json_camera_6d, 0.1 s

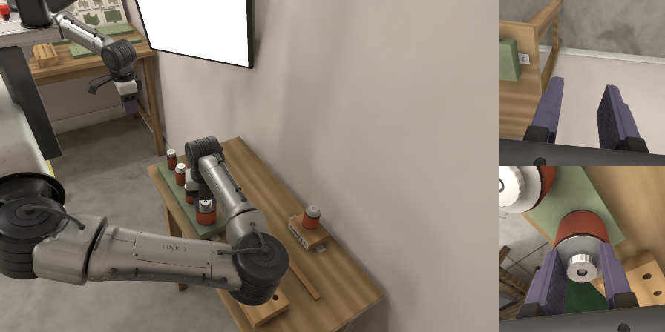R -120 97 979, -5 74 67, 99 -4 13, 34. L -383 -191 1144, -6 73 68, -46 -62 63, 35. Base. Camera 842, 6 -74 -67
{"right": {"position": [-0.120, 0.097, 0.979], "rotation": [-0.121, -0.675, 0.728, 0.991, -0.042, 0.126], "gripper": 0.034}, "left": {"position": [-0.383, -0.191, 1.144], "rotation": [-0.885, 0.276, -0.375, -0.461, -0.621, 0.633], "gripper": 0.035}, "base": [0.000, 0.000, 0.000]}

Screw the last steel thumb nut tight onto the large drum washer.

{"right": {"position": [-0.120, 0.097, 0.979], "rotation": [-0.579, -0.574, 0.579, 0.813, -0.360, 0.457], "gripper": 0.034}, "left": {"position": [-0.383, -0.191, 1.144], "rotation": [-0.885, 0.276, -0.374, -0.461, -0.621, 0.633], "gripper": 0.035}, "base": [0.000, 0.000, 0.000]}
